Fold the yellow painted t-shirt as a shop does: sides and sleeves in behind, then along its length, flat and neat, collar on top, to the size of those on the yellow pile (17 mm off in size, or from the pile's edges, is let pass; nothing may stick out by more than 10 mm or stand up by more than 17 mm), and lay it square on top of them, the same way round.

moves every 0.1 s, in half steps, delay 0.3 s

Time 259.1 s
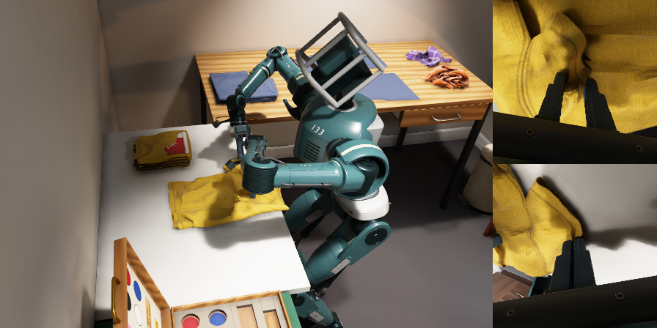C539 R504775595513584447482555582002e539710683 L513774545500600500503500600020e513694475

L500500498500500500493
L500498500
L500498498500500500497
L500498498
L500498498500500500495
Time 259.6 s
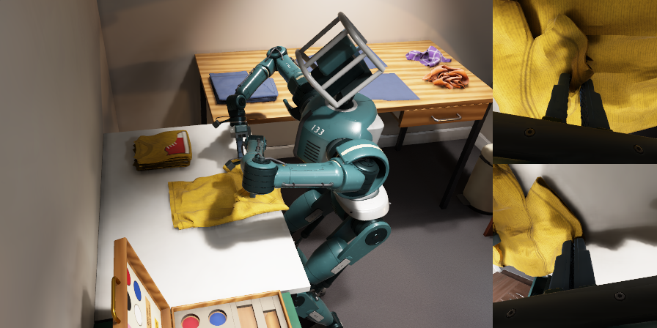C539 R504775595513584447482555582002e539710683 L513774545500600500503500600012e513694475

L500496498
hold
L500498500
L500498500
hold
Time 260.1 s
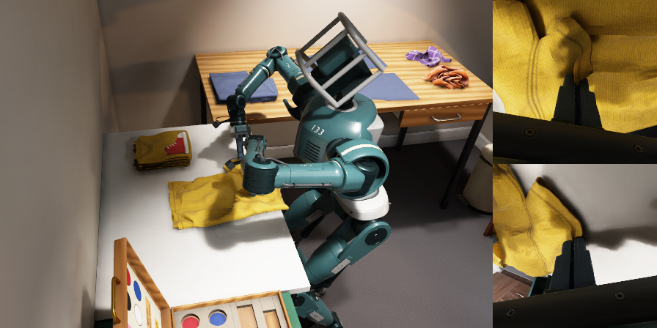C539 R504775595513584447482555582002e539710683 L513774545500600500503500600003e513694474

hold
hold
L500494500506500500500
L500488498510498503500
L502482496516498503500
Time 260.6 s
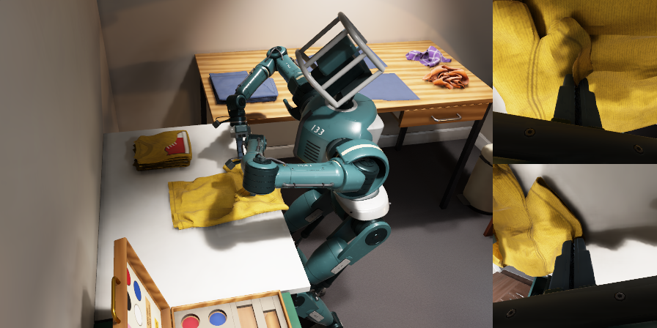C539 R504775595513584447482555582002e539710683 L513773545500600500503500600003e513694474

L502476494520496505500
L502472494524496506500
L503472492526496506500
L505474488528498506500
L505474486530498506500e545508427
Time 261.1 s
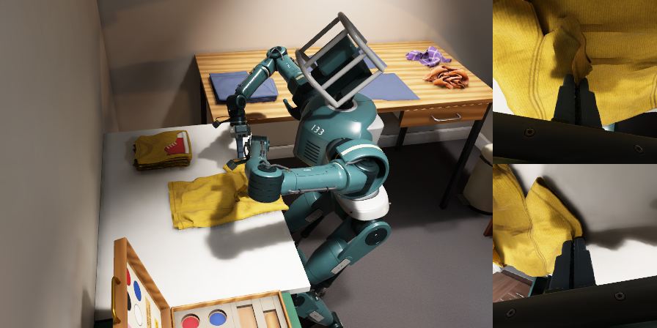C539 R504775595513584447482555582002e539710683 L513768543496599515501485599003e518693463

L505474484532496506500
L505476484530496504500
L507480484528498504500
L507482484526498504500
L505486486522498504500
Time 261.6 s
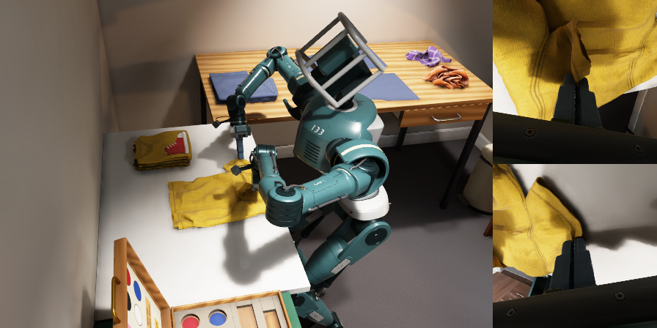C539 R504775595513584447482555582002e539710683 L515761540490591541500459591003e530697445

L503490488516498503500
L502496494510500503500
hold
L500500500
hold
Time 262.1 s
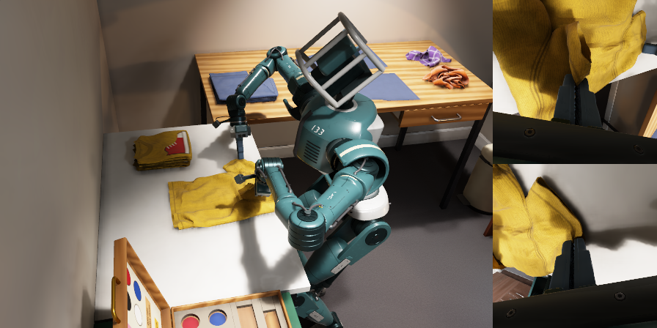C539 R504775595513584447482555582002e539710683 L516757536486582556500444583003e541702434

hold
L500500500492500497500
L500502500484500497500
L498502500478502496500
L498502500478502494500
L500502500476502494500
L500504500474502494500
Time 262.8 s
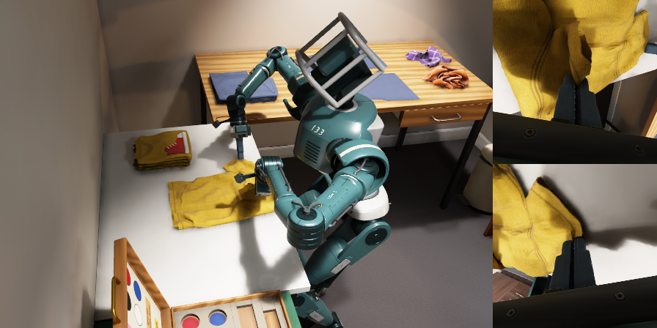C539 R504775595513584447482555582002e539710683 L516758536487586550500450587003e537699438

L500504502472502494500e462460550
L498504502470502494500
L500504502470502494500
L500506500470502494500
L500508500468502494500
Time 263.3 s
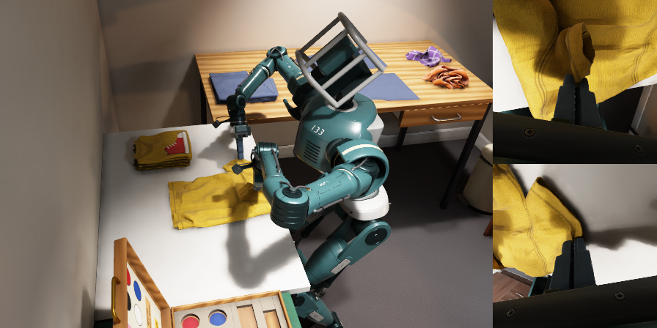C539 R504775595513584447482555582002e539710683 L516759537493596529499471596003e527690450

L500508502468502494500
L500508504468502492500
L498510504468504492500
L498510506468504492500
L498512506470504494500
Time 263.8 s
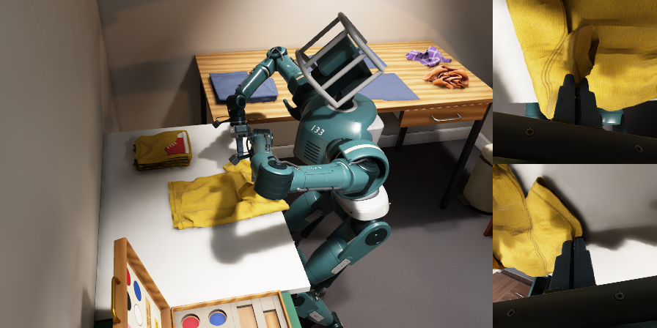C539 R504775595513584447482555582002e539710683 L516761537500600501500499600003e518685467

L497512508472502494500
L500514506472502492500e485502569
L500514506472504492500
L498512506476504494500
L500514506478502494500
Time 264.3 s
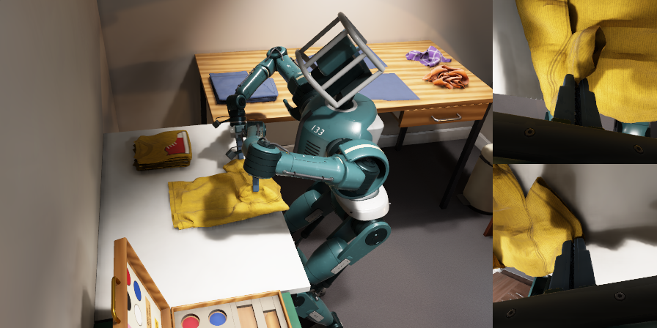C539 R504775595513584447482555582002e539710683 L515764539508595471504529596003e513685486

L500514506478502492500
L500514504480504493500
L498514504482504495500
L498514504484502497500
L500512504486502497500
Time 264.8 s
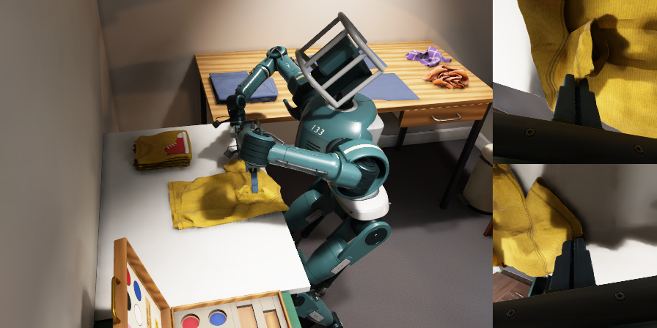C539 R504775595513584447482555582002e539710683 L515767540512587453509546588003e511689500

L500510504488502495500
L500510504490500495516
L499508510496500498500
L499504516504500502521e503496514
L499502518510500503500e502494504
